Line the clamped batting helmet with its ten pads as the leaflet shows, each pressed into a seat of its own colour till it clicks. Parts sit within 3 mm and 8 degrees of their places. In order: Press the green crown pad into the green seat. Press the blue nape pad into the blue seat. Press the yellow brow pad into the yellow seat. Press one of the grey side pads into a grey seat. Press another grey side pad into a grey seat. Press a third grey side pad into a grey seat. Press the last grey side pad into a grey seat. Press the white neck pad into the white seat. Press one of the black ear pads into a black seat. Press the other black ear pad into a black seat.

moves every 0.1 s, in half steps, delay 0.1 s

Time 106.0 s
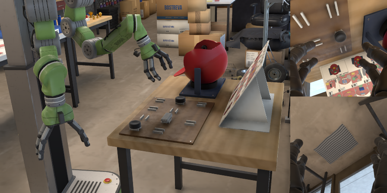C521 R429631492500600500588500547126t518426647i518574647m482574647r482426647e408589564 L514617623545589496555476580085t518551647i518449646m482450647r482550647e434594673

L489538402477488492500
L492540403477488492500
L492540403477490490500
L490542408475490491500
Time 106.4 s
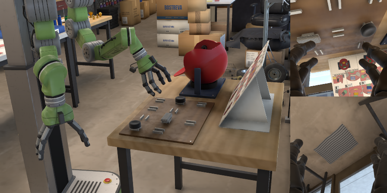C521 R429631492500600500588500547126t518426647i518574647m482574647r482426647e408589564 L512625601551585487546486588085t518551647i518450646m482450647r482550647e435597667

L490542417476492492500
L492538438481494494500
L494532463486496496500
L496518484492498497500
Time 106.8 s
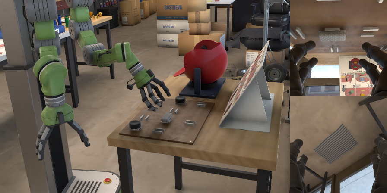C521 R429631492500600500588500547126t518426647i518574647m482574647r482426647e408589564 L510634583557580479539497592085t518551647i518450646m482450647r482550647e435599661

hold
L498498501497500499500
hold
L503500501e500488500
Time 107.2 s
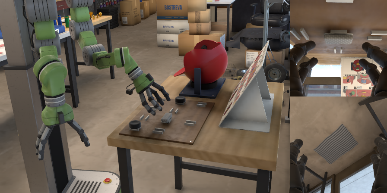C521 R429631492500600500588500547126t518426647i518574647m482574647r482426647e408589564 L510637581558578476538500593085t518551647i518450646m482450647r482550647e434600661

L513510495e508488494
L527520490t500496500i500503500m500502500r500497500
L534528487t500495500i500506500m500505500r500495500
L534528487497500499500t500484499i500521499m500521499r500479499
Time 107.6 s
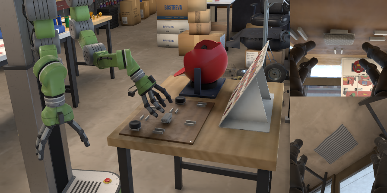C521 R429631493500600500588500547126t518426647i518574647m482574647r482426647e408589564 L513639579558578476538500593084t518550647i518450646m482450647r482550647e436598659

L520526492t500498500i500503500m500503500r500497500
L506520499t500492500i500514499m500514499r500486499
L497516504t500505500i500493500m500492500r500508500
L499506503i500493500
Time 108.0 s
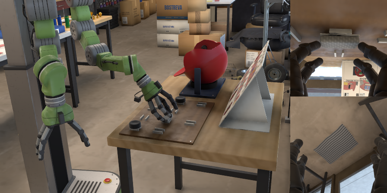C521 R429631492500600500588500547126t518426647i518574647m482574647r482426647e408589564 L518645577558578476538501593068t518543646i518459646m482461647r482539646e439598657

Lt501505500i500492500
Lt500497500i500503500m500505500r500495500
Lt500490500i500512500m500512500r500488500
Lt500488500m500512500r500488500
